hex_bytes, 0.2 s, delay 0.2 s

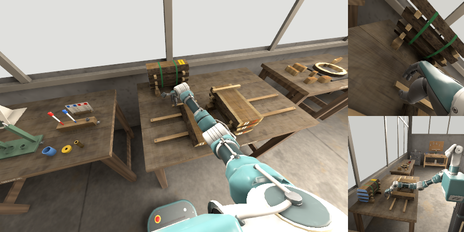R 2 600 632, 1 100 4, -26 -3 96, 35, tips 15 22 124, 24 72 125, 7 72 126, -10 40 66, -22 39 60. Base. Head -15 50. Camera 647, 0 77 64, 100 0 0

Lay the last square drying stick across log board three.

8007FD8B480380282AC637FE86380080078E800800791800800800800800800800800800800800800
